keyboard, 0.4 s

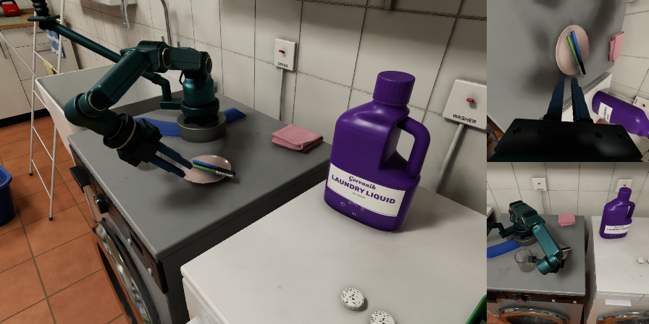R -134 382 567, 58 74 34, 67 -67 32, 13. Camera 448, 0 54 84, 100 1 0

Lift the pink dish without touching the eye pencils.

> a13 f12 w24 i1 q2 l5
